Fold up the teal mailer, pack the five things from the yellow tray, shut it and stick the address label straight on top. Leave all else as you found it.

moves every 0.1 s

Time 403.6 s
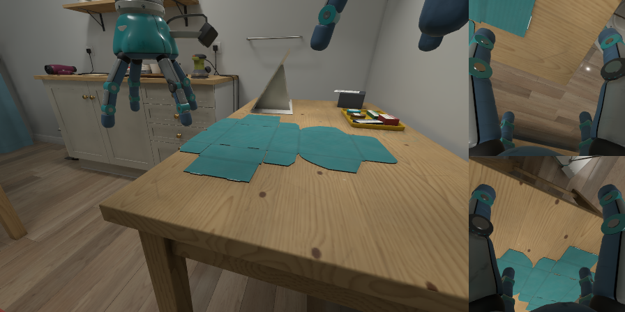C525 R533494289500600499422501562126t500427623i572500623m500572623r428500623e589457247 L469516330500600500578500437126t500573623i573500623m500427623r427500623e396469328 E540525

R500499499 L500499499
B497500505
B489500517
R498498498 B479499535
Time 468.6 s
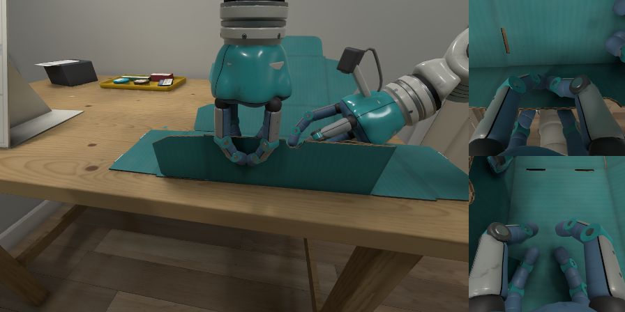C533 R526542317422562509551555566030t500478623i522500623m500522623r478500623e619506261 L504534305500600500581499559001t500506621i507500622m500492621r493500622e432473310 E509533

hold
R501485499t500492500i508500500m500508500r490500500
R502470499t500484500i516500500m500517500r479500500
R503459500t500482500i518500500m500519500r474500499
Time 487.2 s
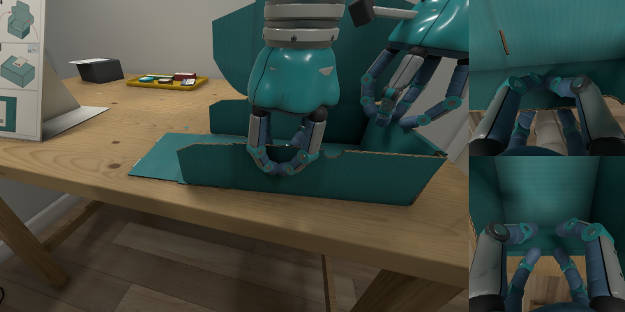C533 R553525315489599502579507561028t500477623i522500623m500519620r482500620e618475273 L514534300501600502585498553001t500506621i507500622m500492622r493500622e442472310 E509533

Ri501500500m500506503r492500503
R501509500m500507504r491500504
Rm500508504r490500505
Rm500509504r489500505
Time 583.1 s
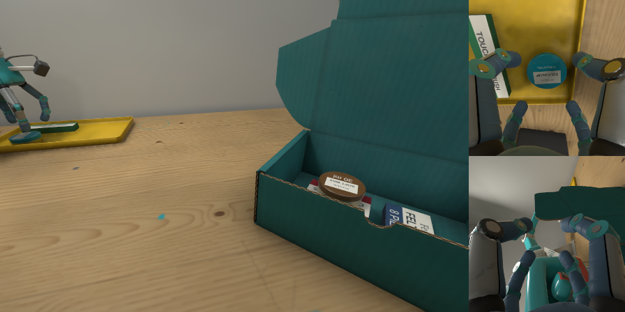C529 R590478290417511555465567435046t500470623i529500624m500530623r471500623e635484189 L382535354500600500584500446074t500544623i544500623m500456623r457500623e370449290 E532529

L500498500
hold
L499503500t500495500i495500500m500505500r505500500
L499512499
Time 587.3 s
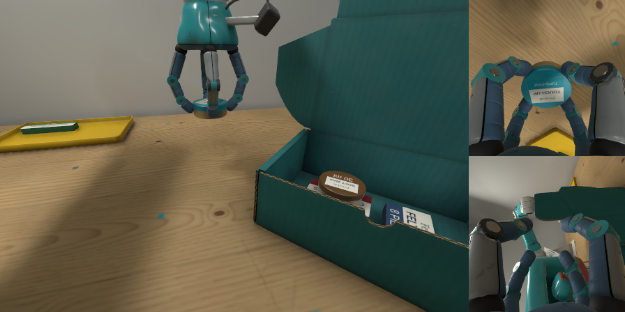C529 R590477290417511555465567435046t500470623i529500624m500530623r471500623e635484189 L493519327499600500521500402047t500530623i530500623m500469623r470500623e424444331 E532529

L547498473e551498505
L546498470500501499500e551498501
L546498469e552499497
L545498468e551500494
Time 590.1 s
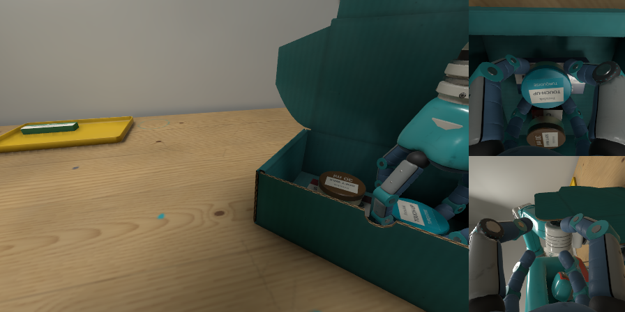C529 R590477290417511555465567435046t500470623i529500624m500530623r471500623e635484189 L549540292500600500519500402055t500534623i534500623m500465623r466500623e488459318 E532529

L500498499
Lr494500500
Li503500500
hold
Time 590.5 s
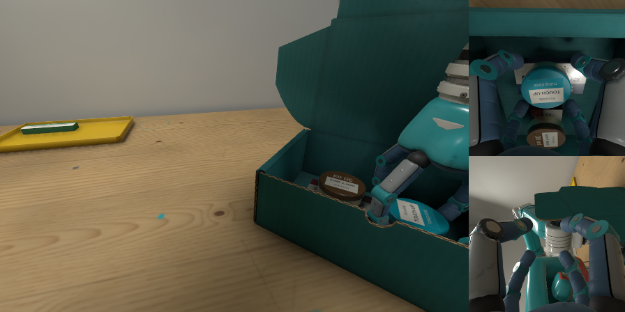C529 R590477290417511555465567435046t500470623i529500624m500530623r471500623e635484189 L549540291500600500519500402070t500542623i541500623m500458623r459500623e488459318 E532529

L500497500r499500500
L500493500
L499481500
L498469499
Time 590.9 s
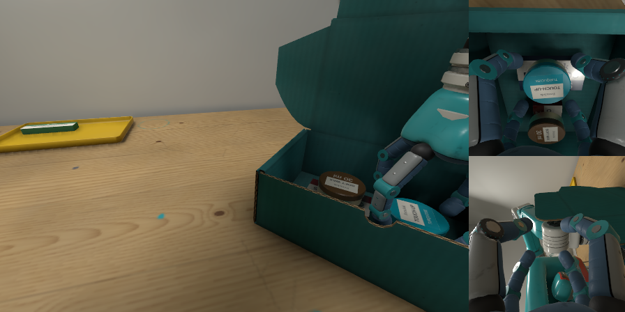C529 R590477290417511555465567435046t500470623i529500624m500530623r471500623e635484189 L550537292500600500519500402071t500542623i542500623m500458623r458500623e488457318 E532529

L495458502
L489455506
L475468516
L462486525e461485520
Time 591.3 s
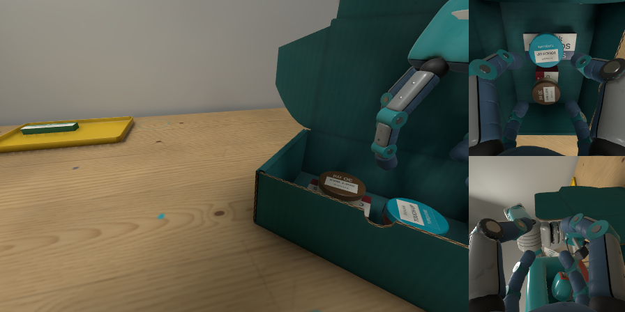C528 R590477290417511555465567435046t500470623i529500624m500530623r471500623e635484190 L544521295500600500519500402071t500542623i542500623m500458623r458500623e480448322 E532529

L455496530
L454498530
L454499530
L454499530
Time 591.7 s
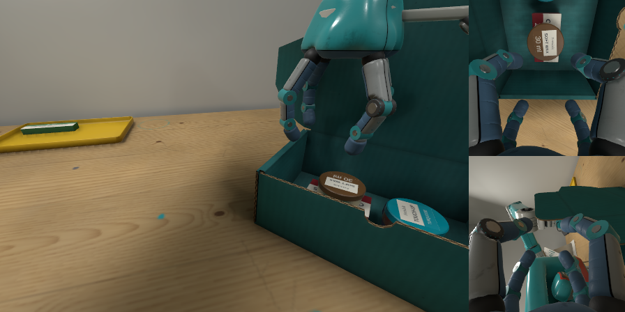C529 R590477290417511555465567435046t500470623i529500624m500530623r471500623e635484189 L525520308500600500519500402071t500542623i542500623m500458623r458500623e459445330 E532529

L454499529
L454499529e450499506
L453500528500498500500e448498502
L452500527500496500500e449498498
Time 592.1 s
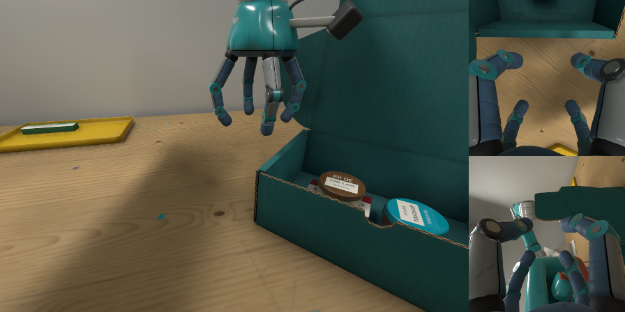C529 R590477290417511555465567435046t500470623i529500624m500530623r471500623e635484189 L505520320500600500520500402071t500542623i542500623m500458623r458500623e437445333 E532529

L451500525500494501500
L451500523500492501500
L450501522500491500500
L450502521501491500500
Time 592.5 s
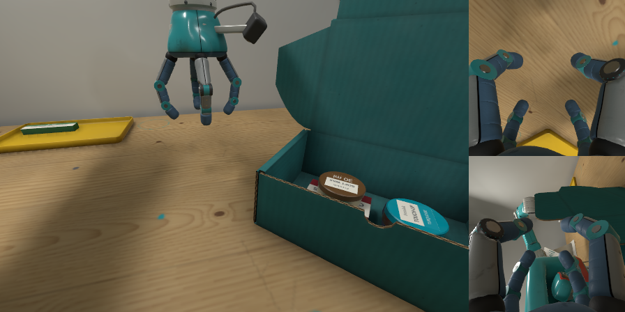C529 R590478290417511555465567435046t500470623i529500624m500530623r471500623e635484189 L484521330500600499531499405071t500542623i542500623m500458623r458500623e414445329 E532529

L449502521501491501500
L450501521500490501500
L450501521500490500500
L449501521500490500500
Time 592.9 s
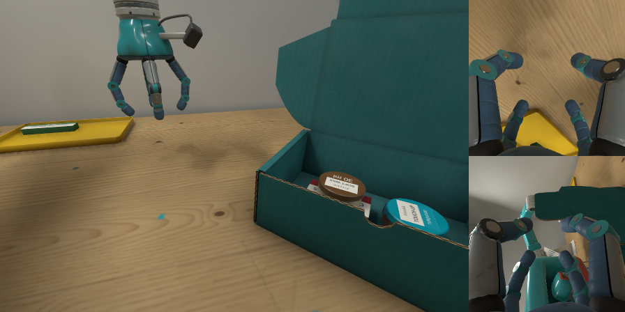C529 R590478290417511555465567435046t500470623i529500624m500530623r471500623e635484189 L462522339500600500544500410071t500542623i542500623m500458623r458500623e396447319 E532529

L449501521500490501500
L450502521500490501500
L450502521500491500500
L449501521500491500500
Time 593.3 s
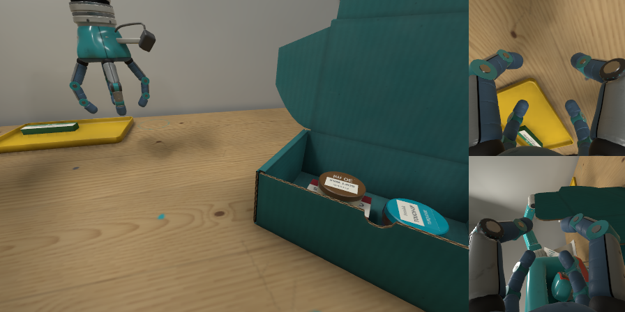C529 R590478290417511555465567435046t500470623i529500624m500530623r471500623e635484189 L441524348500600500556500417071t500542623i542500623m500458623r458500623e383448309 E532529

L449501520500490500500
L450501520500490500500
L450501521501490500500
L450501522501491501500
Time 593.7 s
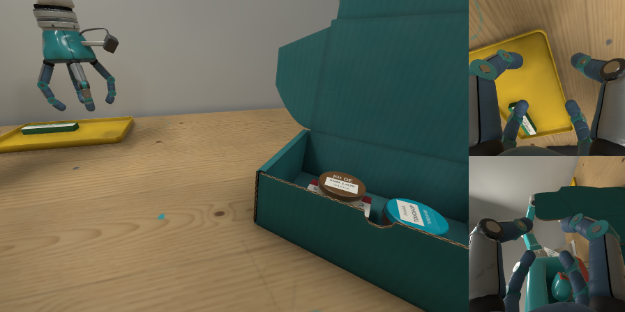C529 R590478290417511555465567435046t500470623i529500624m500530623r471500623e635484189 L419525357501600500568500427071t500542623i542500623m500458623r458500623e377448302 E532529

L450502521500491501500
L450502521500490500500
L450501521500490500500
L451502520500490500500
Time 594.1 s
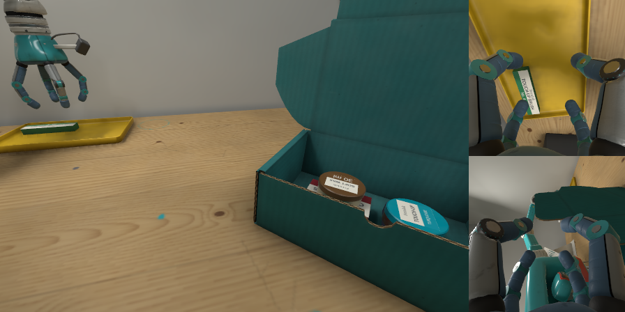C529 R590478290417511555465567435046t500470623i529500624m500530623r471500623e635484189 L397526366500600500578500437071t500542623i542500623m500458623r458500623e376449301 E532529

L453505519500491500500
L458510518501492501500
L473518511501495501500e509505513
L490522504
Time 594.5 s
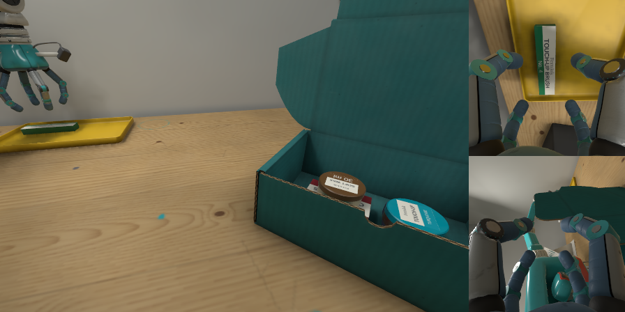C529 R590477290417511555465567435046t500470623i529500624m500530623r471500623e635484189 L380531373500600499584500447071t500542623i542500623m500458623r458500623e379451305 E532529

L499514501
hold
hold
hold
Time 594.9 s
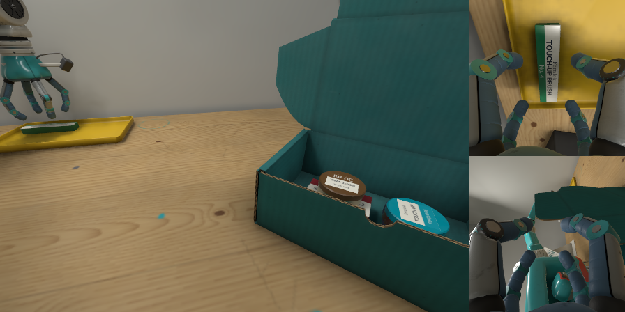C528 R590477290417511555465567435046t500470623i529500624m500530623r471500623e635484189 L380535373500600500585500447071t500542623i542500623m500458623r458500623e380451307 E532529

L500508499500499500500t500496500i496500500m500504500r504500500
L499517498500498500500t500495500i495500500m500505500r505500500
L498519498t500495500i495500500m500505500r505500500
L499516499t500495500i495500500m500505500r505500500
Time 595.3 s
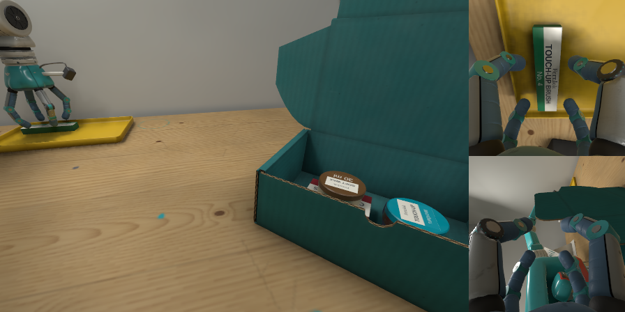C529 R590477290417511555465567435046t500470623i529500624m500530623r471500623e635484189 L379541372500600500586500448063t500538623i538500623m500462623r462500623e381453308 E532529

L500510500t500495500i495500500m500505500r505500500
L500505500t500495500i495500500m500505500r505500500
Lt500495500i495500500m500505500r505500500
Lt500495500i495500500m500505500r505500500
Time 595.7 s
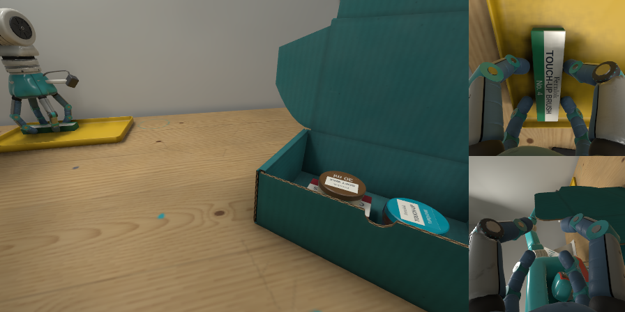C529 R590477290417511555465567435046t500470623i529500624m500530623r471500623e635484189 L379544373500600500586500448051t500532623i533500623m500467623r467500623e382454310 E532529

Lt500495500i495500500m500505500r505500500
Lt500495500i495500500m500505500r505500500
Lt500495500i495500500m500505500r505500500
Lt500501500i499500500m500505500r505500500
Lt500497499i495500499m500504499r504500499
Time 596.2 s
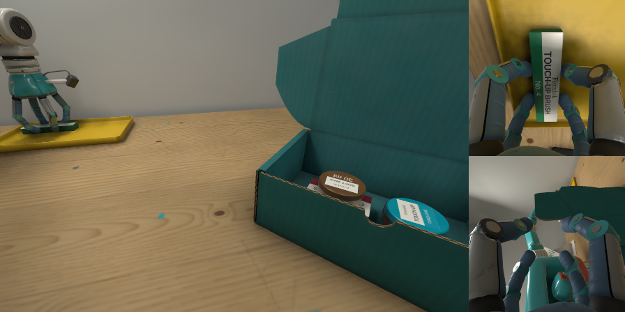C529 R590477290417511555465567435046t500470623i529500624m500530623r471500623e635484189 L379544373500600500585500448042t500528623i528500624m500472624r473500624e382454310 E532529

Lt500490496i486500495m500513495r512500495
Lt500484494i478500491m500521491r520500491
Lt500484493i477500489m500523489r522500489
L499497499r521500490
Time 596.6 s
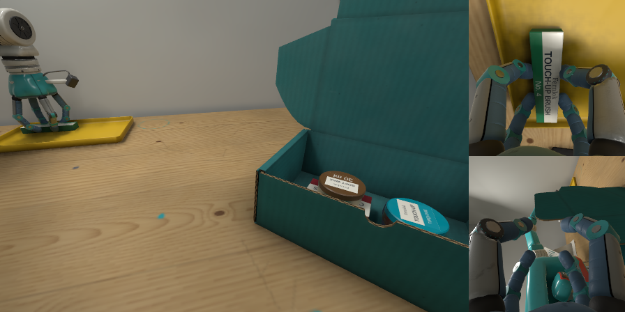C529 R590477290417511555465567435046t500470623i529500624m500530623r471500623e635484189 L379544373500600500585500448036t500525622i525500623m500475622r475500622e382454310 E532529

L499486499m500521491
L500472499i479500490r520500491
L503459498
L508455496500502500500
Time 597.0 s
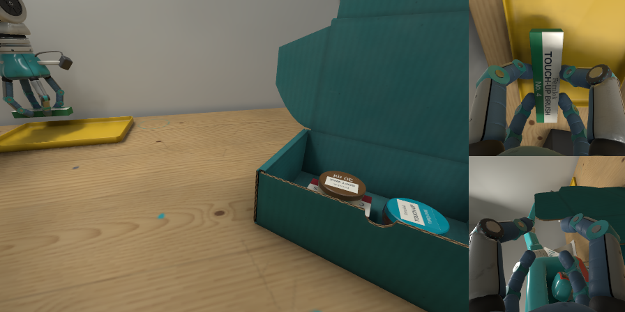C529 R590477290417511555465567435046t500470623i529500624m500530623r471500623e635484189 L380531372500600500585500448036t500525622i525500623m500475622r475500622e379451306 E532529

L523467490500505500500
L539482484500508500500
L547492481500510500500
L549495480500511500500
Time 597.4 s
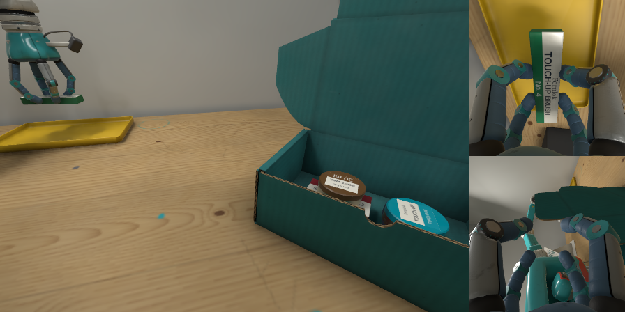C528 R590477290417511555465567435046t500470623i529500624m500530623r471500623e635484190 L397524366499600501578501437036t500525622i525500623m500475622r475500622e376448300 E532529

L549496480499511500500
L549496480499511499500
L549496480500510499500
L549496480500510500500
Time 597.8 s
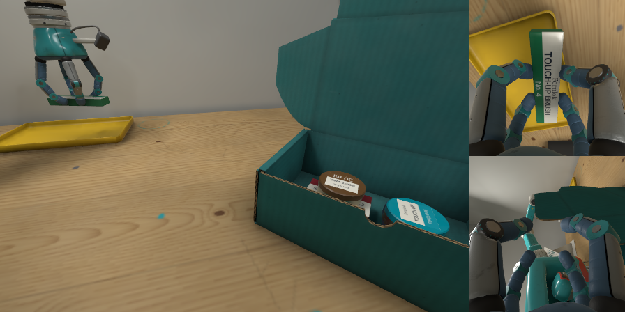C529 R590477290417511555465567435046t500470623i529500624m500530623r471500623e635484189 L418523358500600500567501426036t500525622i525500623m500475622r475500622e377448301 E532529

L549496480500511500500
L549496480500511500500
L549496480500511499500e517496518
L550496480499510499500
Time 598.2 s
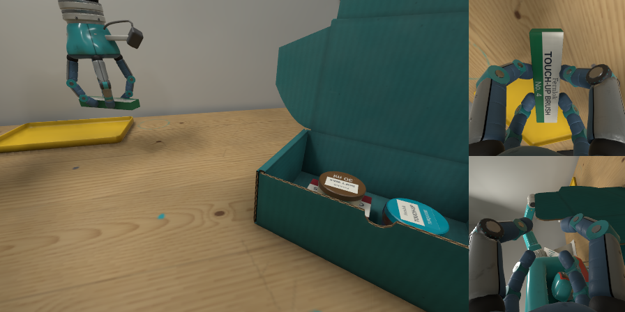C529 R590477290417511555465567435046t500470623i529500624m500530623r471500623e635484189 L440522349500600500554500416036t500525622i525500623m500475622r475500622e382447308 E532529

L550496480500510500500
L549497480500511500500
L549496480500511499500
L549495480499510499500e533496522
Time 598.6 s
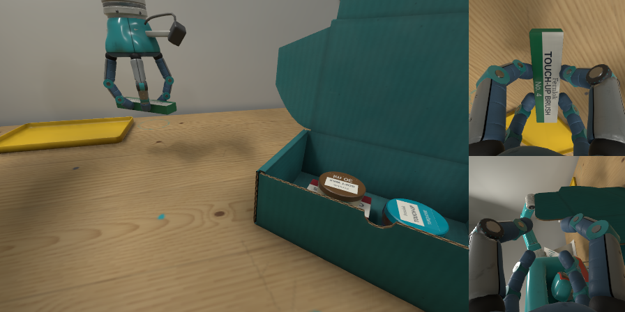C529 R590478290417511555465567435046t500470623i529500624m500530623r471500623e635484189 L461521341500600500540500409036t500525622i525500623m500475622r475500622e394446318 E532529

L549495480500510500500e539495522
L549496480500511500500e541496521
L549496479500510500500e543497519
L548496478500509499500e544498516
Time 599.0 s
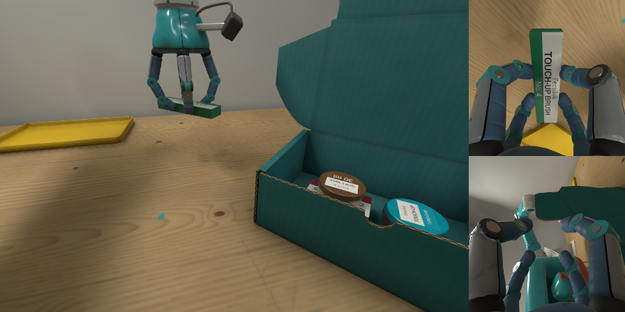C529 R590477290417511555465567435046t500470623i529500624m500530623r471500623e635484189 L482520333499600500526500403036t500525622i525500623m500475622r475500622e411444327 E532529

L547497476500507499500e546497512
L547497475500505499500
L546498473500503500500
L545498472500502500500
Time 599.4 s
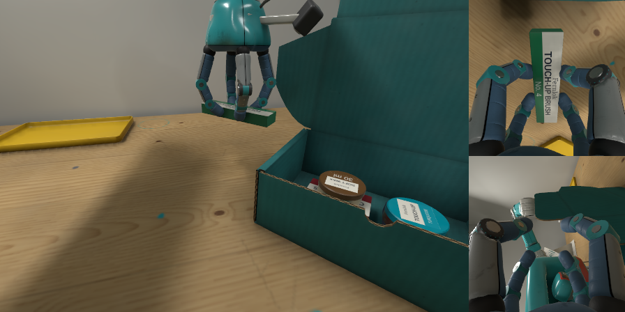C529 R590477290417511555465567435046t500470623i529500624m500530623r471500623e635484189 L502519322499600500519500402036t500525622i525500623m500475622r475500622e432443332 E532529

L545498471i479501490r520501491
L545498471i479501490r520501491
L544499470i479501490r520501491e549500493
L544500471i479501490r520501491e547500490
